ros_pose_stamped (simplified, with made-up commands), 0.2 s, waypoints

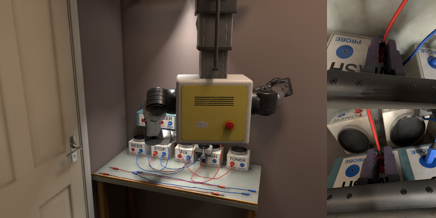R 467 -122 263, 8 -2 -100, 30 95 0, 13. L 467 -18 55, 20 -6 -98, 30 95 0, 13. Base. Camera -1231 137 838, 96 6 -26, 6 -100 -1
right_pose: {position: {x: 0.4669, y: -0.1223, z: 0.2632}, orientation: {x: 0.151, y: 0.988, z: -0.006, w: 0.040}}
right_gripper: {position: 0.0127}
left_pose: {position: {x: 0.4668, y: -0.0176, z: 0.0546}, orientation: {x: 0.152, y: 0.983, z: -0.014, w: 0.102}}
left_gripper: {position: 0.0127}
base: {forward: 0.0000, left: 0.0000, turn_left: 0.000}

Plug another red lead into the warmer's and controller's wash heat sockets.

right_pose: {position: {x: 0.4713, y: -0.1245, z: 0.2646}, orientation: {x: 0.154, y: 0.987, z: -0.007, w: 0.046}}
right_gripper: {position: 0.0000}
left_pose: {position: {x: 0.4726, y: -0.0181, z: 0.0587}, orientation: {x: 0.151, y: 0.982, z: -0.017, w: 0.115}}
left_gripper: {position: 0.0000}
base: {forward: 0.0004, left: -0.0001, turn_left: 0.000}
